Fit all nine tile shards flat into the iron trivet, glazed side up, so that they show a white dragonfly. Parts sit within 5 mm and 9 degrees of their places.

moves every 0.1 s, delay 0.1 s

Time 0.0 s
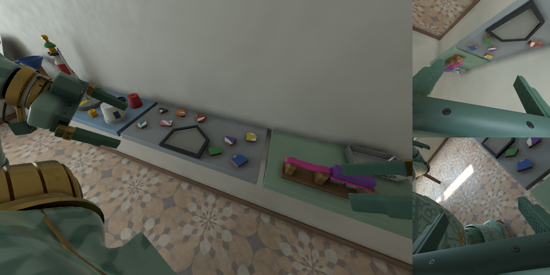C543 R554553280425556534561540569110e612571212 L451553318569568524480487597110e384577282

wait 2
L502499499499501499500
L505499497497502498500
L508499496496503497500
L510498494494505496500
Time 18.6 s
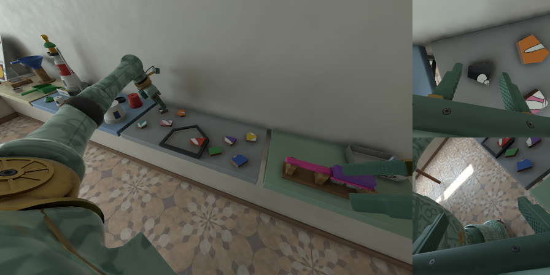C543 R555552280425557534561540568110e612571211 L444600418529592524564500423058e418555333

hold
L501505501
L503511503
L504514503
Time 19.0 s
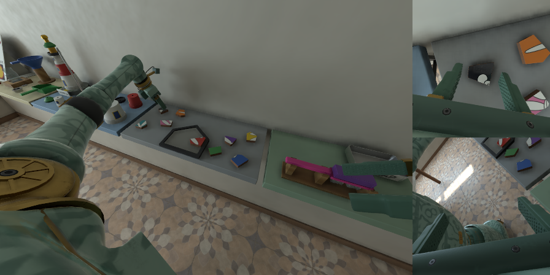C543 R555552280425556534561540569110e612571212 L444600418529593525564501423058e418555333

L504513503
L502509502
hold
hold
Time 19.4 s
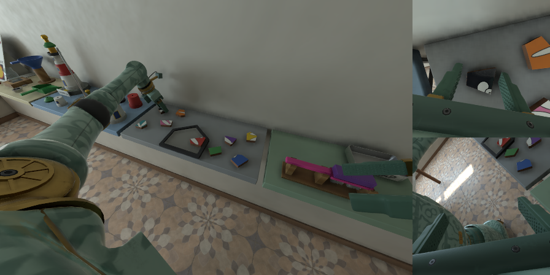C543 R554552280425556534561540568110e612571211 L445606420529593525564501423058e421557334

hold
L500500499500501500480
hold
L500499500500500500500
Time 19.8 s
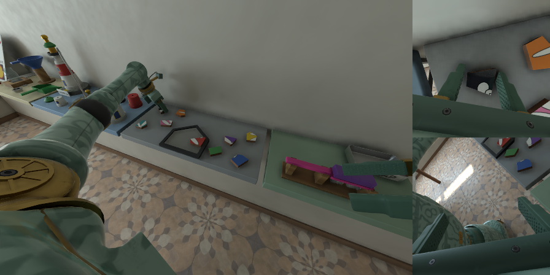C543 R555552280425556534561540568110e612571212 L445606420529593525564501423042e421557334

hold
L500496500
L500490499500500500495
L502483497500501500500
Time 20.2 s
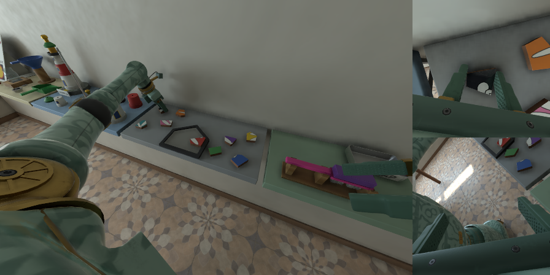C543 R555552280425556534561540568110e612571211 L446605420529593525564501423042e422557334

L507479493500503500500
L515480485500506500500
L525484475500509500500
L534488466500512500500
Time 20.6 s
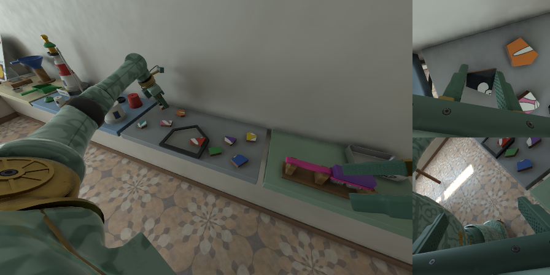C543 R555552280425556534561540568110e612571211 L452597414530593523558502418042e416555332

L538493461499514499500
L540497459499515499500
L541499459499515499500
L541501459499515500500
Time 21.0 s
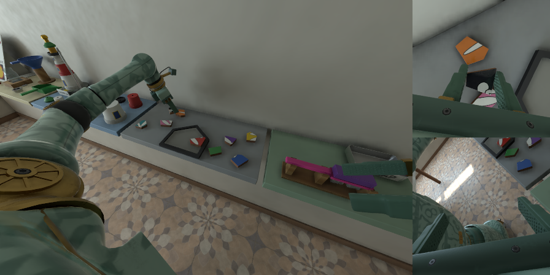C543 R555552280425556534561540569110e612571211 L466595400534592518543502410042e410555329

L542504459499515500500
L540506461499514499500
L537507463499513499500
L530508470499511499500
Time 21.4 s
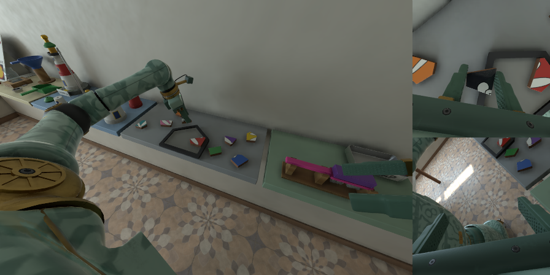C543 R554552280425556534561540569110e612571212 L483597383537592510524501403042e410557328

L521507479499508500500
L512505488499505500500
hold
hold
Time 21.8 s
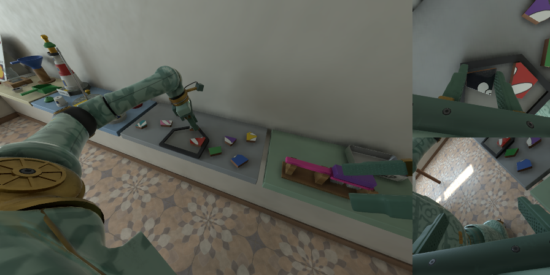C543 R554552280425556534561540568110e612571211 L491599375538593505513500401042e412560329

hold
L499501499
L499503499
L499504499
L500505500
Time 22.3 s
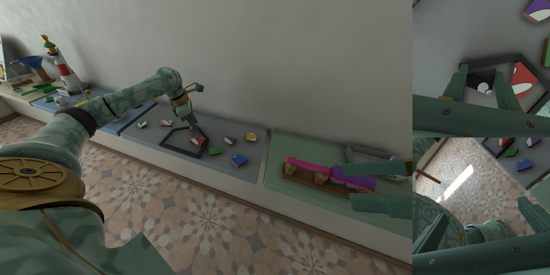C543 R555552280425556534561540568110e612571211 L490600375538592505513500401042e412560329

L500505500
L500505500
L499505500
L500505500
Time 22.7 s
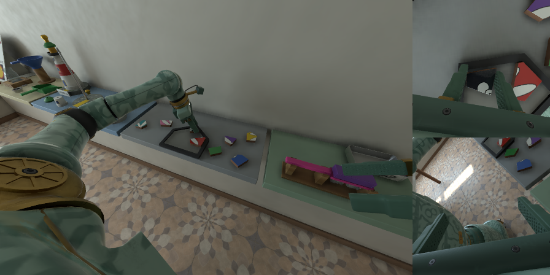C543 R555552280425556534561540568110e612571211 L490603375538592505513500401042e412561328

L500503501
L500501501501501500500
hold
L500500500500500500500
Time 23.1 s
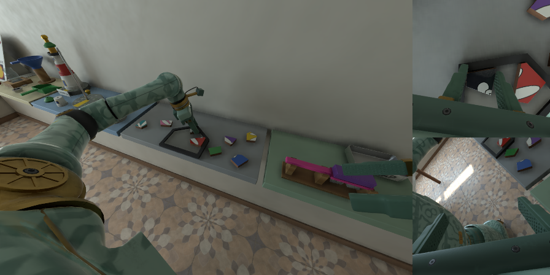C543 R555552280425556534561540568110e612571212 L491604376538592505513500401042e413562328

hold
hold
L499500500500500500510
L499500500500500500506
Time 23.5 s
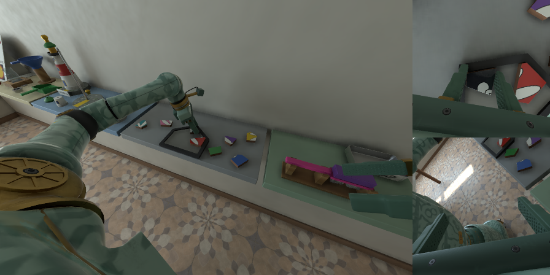C543 R555552280425556534561540568110e612571212 L491604376538592505513501401042e413562328

hold
L500500499
hold
L500496499
L501491499
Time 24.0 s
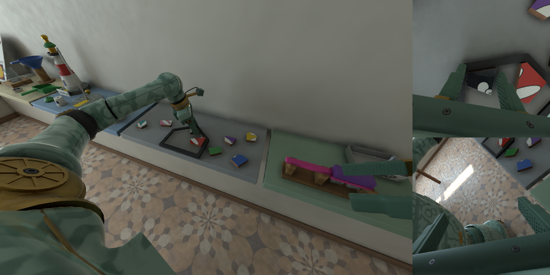C543 R555552280425556534561540568110e612571212 L491604376538592505513501401048e413562328

L506486497500502500500
L514485493500506500510
L526487487500511500500
L538491482500515500500
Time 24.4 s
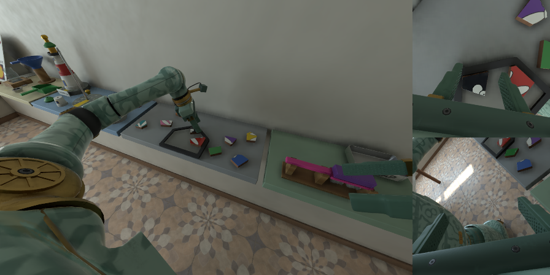C543 R555552280425556534561540568110e612571212 L495599374538593503507501400058e415561330

L546495478500518501500
L549499476500520501500
L547503477500520500500
L543505479500518500500
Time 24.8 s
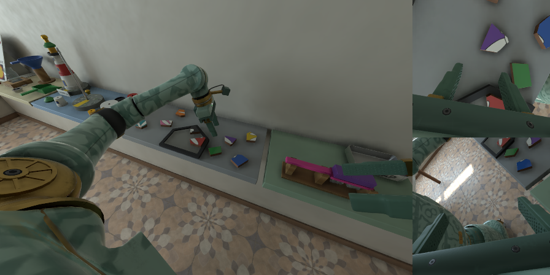C543 R554552280425557534561540568110e612571212 L516598363536593492477501403058e434565335

L531505484500513500500
L519503490500508500500
L508501496
L503500498
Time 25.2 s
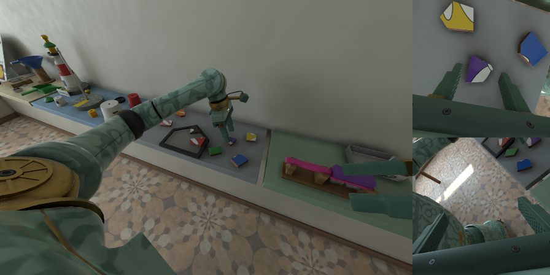C543 R554552280425557534561540568110e612571212 L526599359534593487463500407058e443567336

hold
hold
L501505499
L504511498
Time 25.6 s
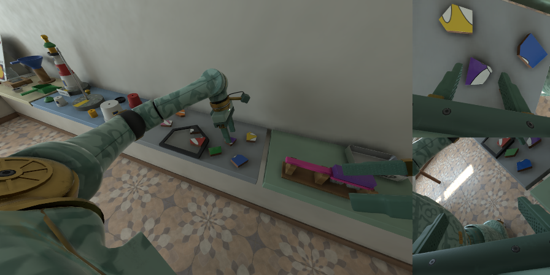C543 R555552280425556534561540568110e612571212 L526600358534593487464500407058e443567336

L505513497501501500500
L504512498
L503508498
L501504499
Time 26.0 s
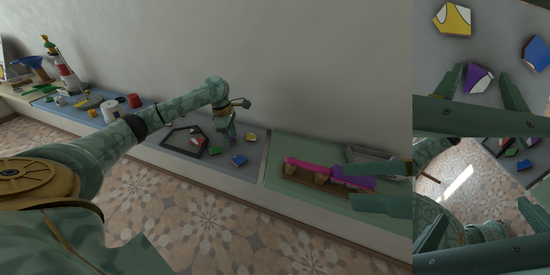C543 R554552280425556534561540568110e612571211 L528605358534593487463501407058e445570335

hold
hold
L500499500500500500480
hold
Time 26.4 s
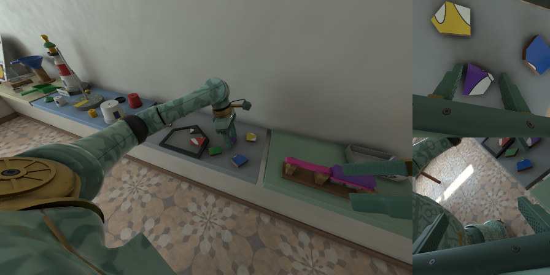C543 R555552280425556534561540568110e612571212 L528606358534593488463501407043e445570335

hold
hold
L500498499
L500493499500500500494
L498487500500499500500
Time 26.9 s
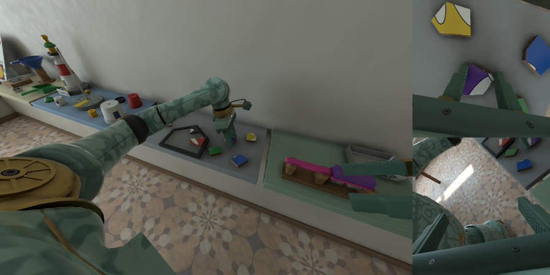C543 R554552280425556534561540568110e612571211 L528605357534593487463501407042e445570335

L493482502500497500500
L486481504500495500500
L474483508500490500500
L462486512500486500500
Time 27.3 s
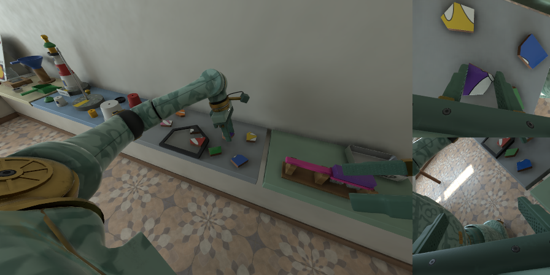C543 R554552280425556534561540569110e611571211 L524598359535593490469501405042e442567336

L454491514499483500500
L450496515499481500500
L448500516500480500500
L448502516500481500500
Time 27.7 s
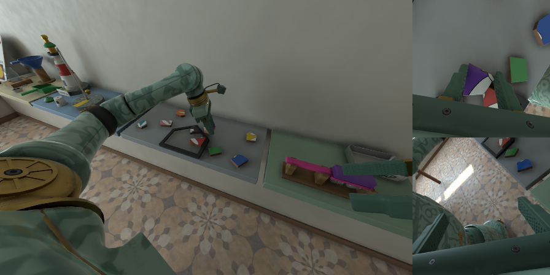C543 R555552280425556534561540569110e612571211 L502596366537593500498501400042e419561332

L452505515500482500500
L457507514500484500500
L468507510500488501500
L479505506500492501500
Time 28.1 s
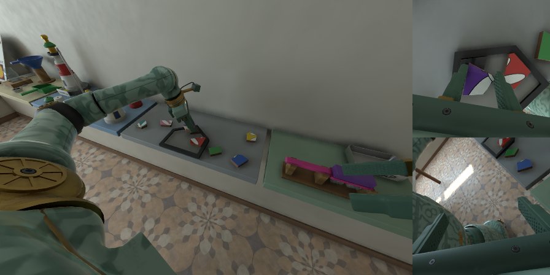C543 R555552280425556534561540569110e612571211 L485598372536593508519501402042e407555327

L491503503
L497500501
hold
L500499499
L500500499
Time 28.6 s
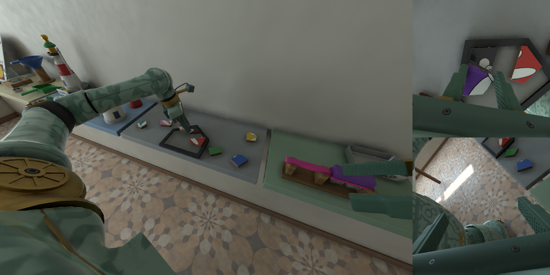C543 R554552280425556534561540568110e612571211 L482599373535593509524501403042e404553325

L500501499
L500503499
L500504499
L500505499
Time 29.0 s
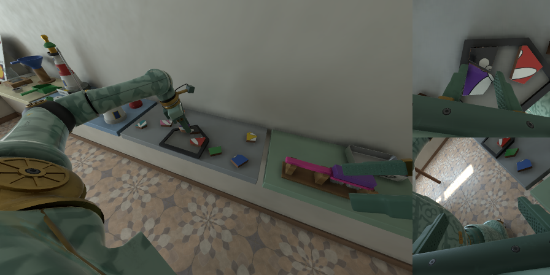C543 R555552280425556534561540568110e612571212 L482600373535593509524501403042e404553325

L499506500
L499506500
L500505500
L501504500
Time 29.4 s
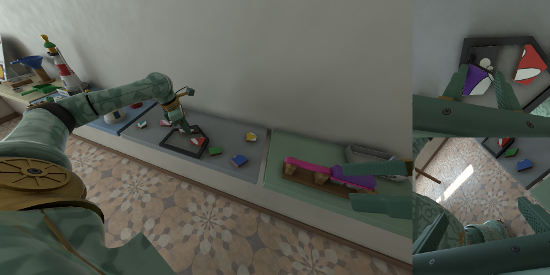C543 R555552280425556534561540568110e612571212 L482603373535593509524501403042e404554325

L501503501
hold
hold
L500500500
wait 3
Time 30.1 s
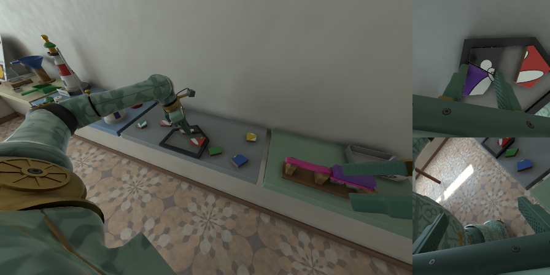C543 R555552280425556534561540569110e612571212 L482604374535593509524501403042e404555325

L499500500500500500510
L499500500500500500506
hold
hold
L500499499
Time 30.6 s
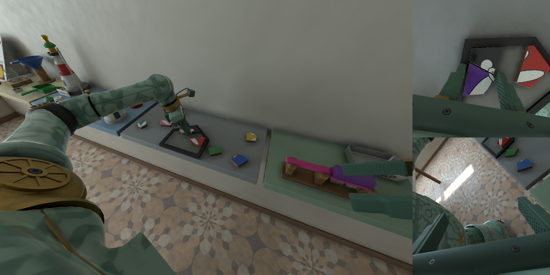C543 R555552280425556534561540568110e612571212 L482604374535593509524501403048e404555325

L500495499
L501490499
L503487496499505501500
L507486492499512502517
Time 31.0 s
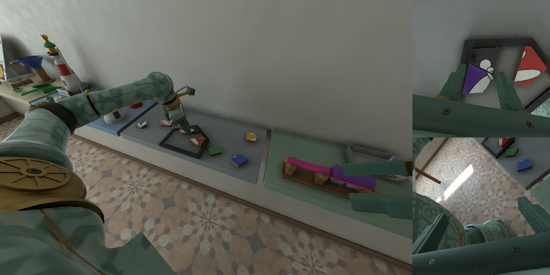C543 R555552280425556534561540569110e612571212 L482601373535593508521501402048e405554325

L513488485499522505500
L519491478500532507500
L522494474501539508500
L524496473502543509500
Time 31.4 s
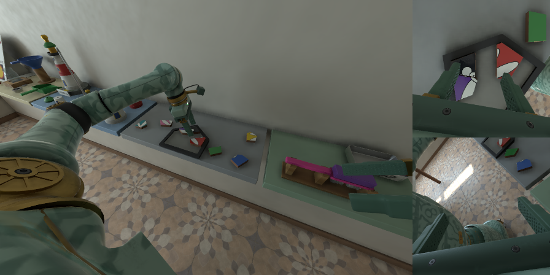C543 R554552280425557534561540568110e612571212 L490597365527596495479501402065e413558330

L524499473504544509500
L524501474505544508500
L524502475506544507500
L525502476507543506500
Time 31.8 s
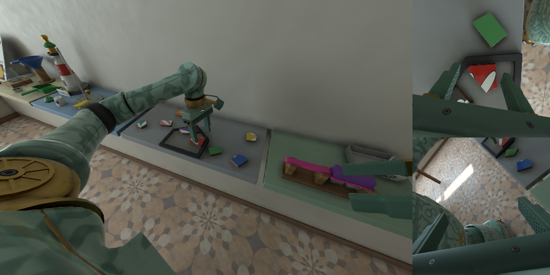C543 R554552280425557534561540568110e612571212 L498597355511599490429501429065e424560334

L524504477507541504500
L522505480507537503500e526513501
L516505485506527502500
L510504491504516500500
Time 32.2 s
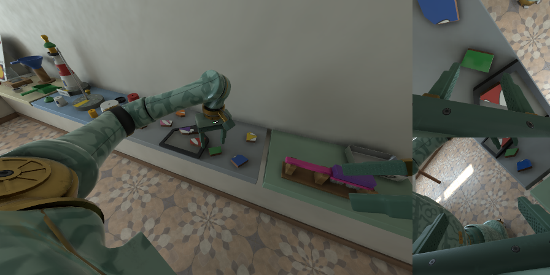C543 R554552280425557534561540569110e612571212 L508599346501600498402501480065e437564336

L504502496501507500500
L501500498500502500500
hold
hold
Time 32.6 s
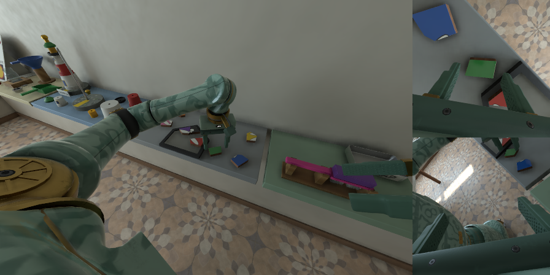C543 R555553280425556534561540568110e612571211 L510600344501600500401501490065e440566336

L499506500500500500500
L499512499
L499514499
L500512499
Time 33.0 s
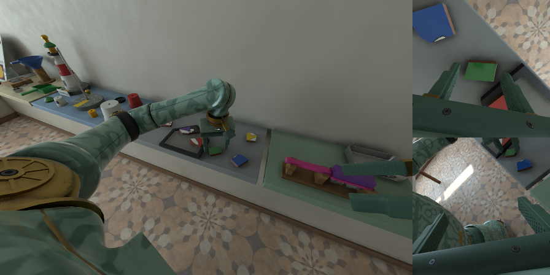C543 R555553280425556534561540568110e612571211 L510604344501600500401501490065e439569335

L500508500
L500504500500500500480
hold
hold
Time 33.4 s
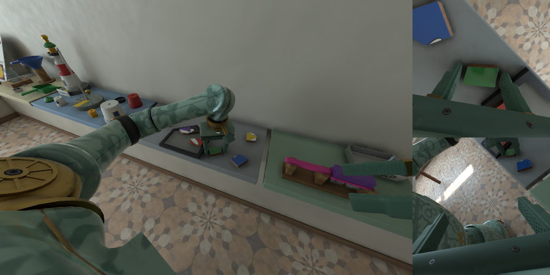C543 R555553280425556534561540568110e612571211 L510606344501600500401501490048e439570334

hold
L499498500
L499493500500500500495
L499487499500499500500
L498482500500494500500
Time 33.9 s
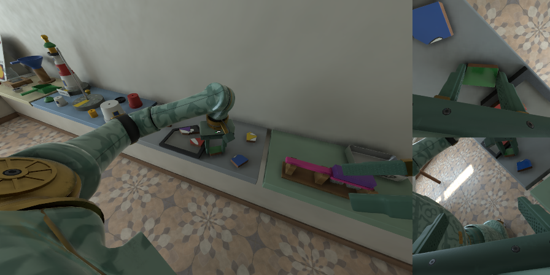C543 R555553280425556534561540568110e612571211 L510604344501600500401501489048e439568335

L496481500500486500500
L492483501500472500500
L488486502500460500500e487482504
L485490502500452500500e485484502
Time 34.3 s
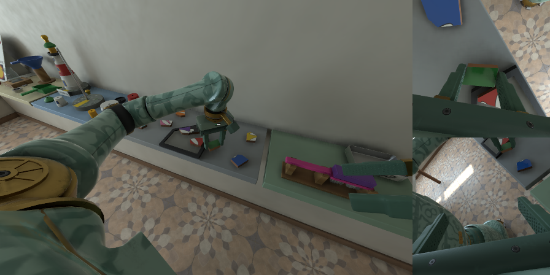C543 R555553280425556534561540569110e611571211 L507598345501600500408501460048e437562337

L484495502500448501500
L484497502500446501500
L484498502500445500500
L484500502500445500500
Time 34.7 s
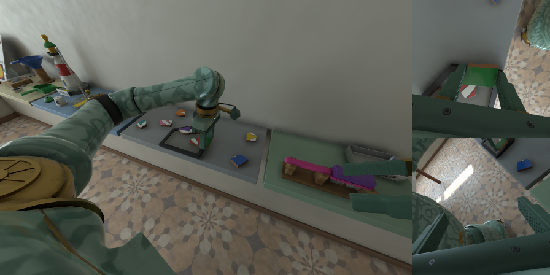C543 R554552280425556534561540569110e612571212 L501596346500600501461501408048e430555337

L484501502500446500500
L484502502500446500500
L484503502500446500500
L485505502500449500500e486497495
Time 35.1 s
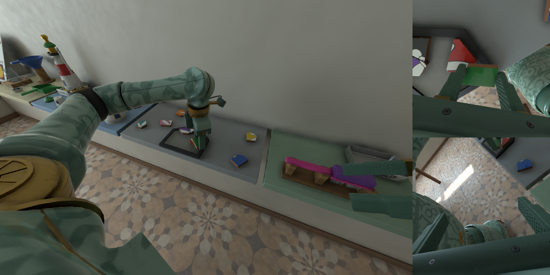C543 R554552280425556534561540569110e612571212 L494597347500600500539500408048e423550336

L487507502500454500500
L490507501500466499500
L493505501500479499500
L497503500500490500500
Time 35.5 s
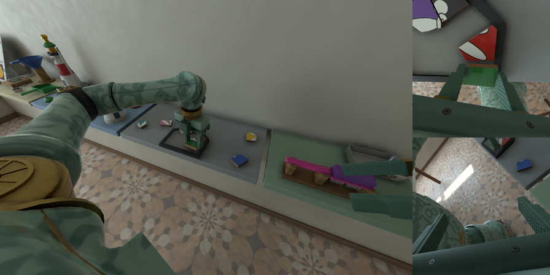C543 R554552280425556534561540568110e612571212 L489599348501600500584499445048e418549334

hold
hold
L499499499
hold
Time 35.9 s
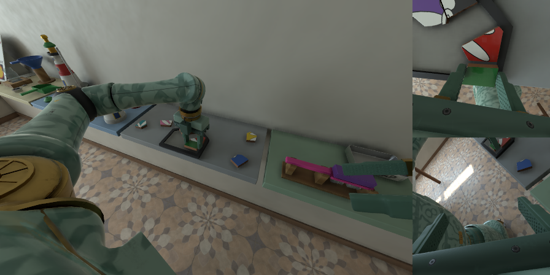C543 R554552280425556534561540568110e612571212 L489600348500600500586500450048e417549334

L499501500
L500502500
L500504500
L499504500
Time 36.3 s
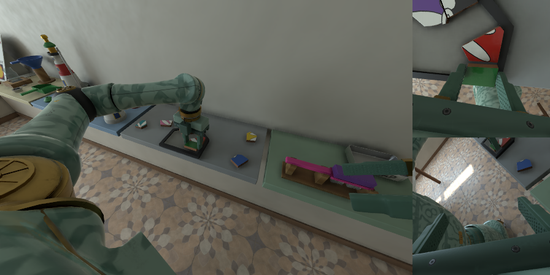C543 R554552280425556534561540568110e612571212 L489601348500600500586500450048e417549333

L499505500
L500506499
L500506499
L500504499
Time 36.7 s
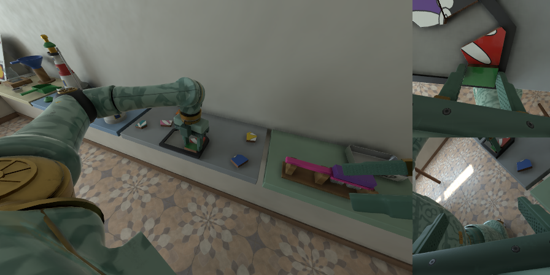C543 R554552280425556534561540568110e612571212 L489604348500600500586500450048e417550333

L500502499
L500501499
L500501500
L500500500
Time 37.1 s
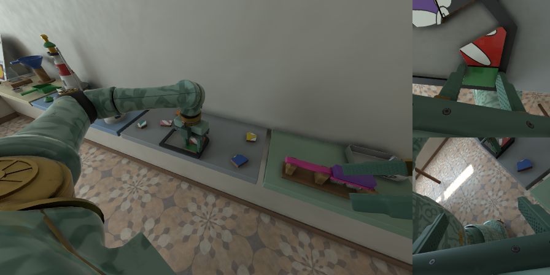C543 R554552280425556534561540569110e612571212 L489605348501600500586499450048e417550333

hold
hold
L500500500500500500510
L500500500500500500506
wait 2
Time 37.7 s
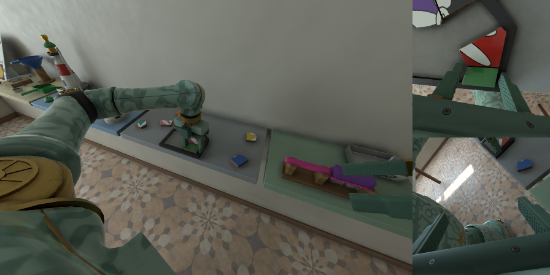C543 R554552280425556534561540568110e612571212 L489605348501600500586499450054e417550333

L500497499
L500492499
L504488501501501500500
L511486503502503499500
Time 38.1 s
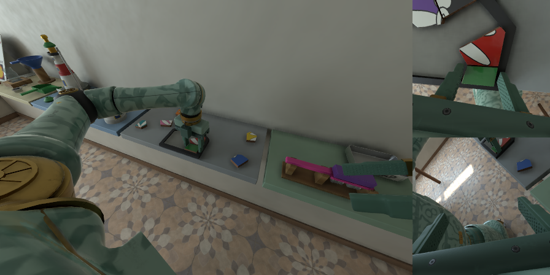C543 R554552280425556534561540568110e612571212 L489603348501600500586499449054e417550333

L524486507504508497516
L540488511506513495500
L553491515508516494500
L561495517509518493500
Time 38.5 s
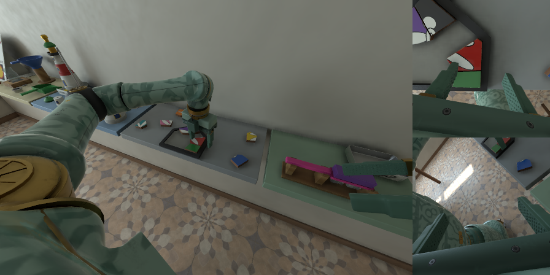C543 R554552280425557534561540568110e612571212 L499598351505600505580499440070e424550336

L565498517510519491500
L566501517509520490500
L563503516508519490500
L559504515507518490500
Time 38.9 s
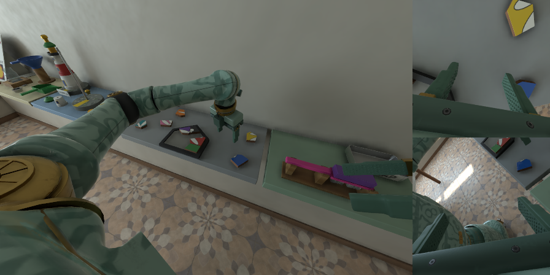C543 R554552280425557534561540568110e612571212 L526597358519597514561500421070e444556339

L549505512506514491500
L533504508504510493500
L518503504503505495500
L507501501
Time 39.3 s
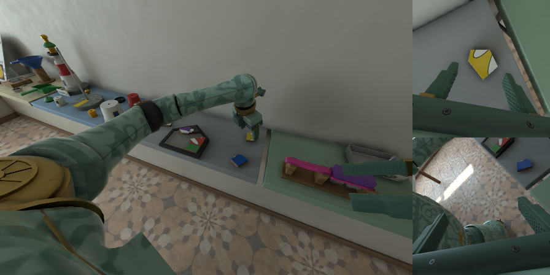C543 R554552280425557534561540568110e611571212 L546599363532593516543500410070e458561338

hold
hold
hold
L501505501500501500500
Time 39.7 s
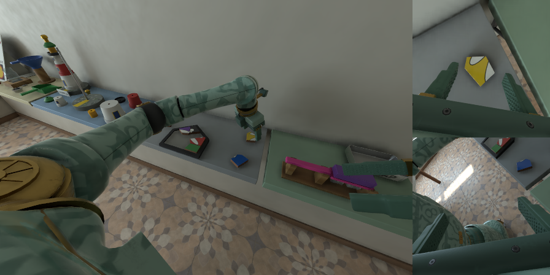C543 R554552280425556534561540568110e612571212 L548599363535592517542501409070e459562337

L503511502
L504513502
L504512501
L502508501
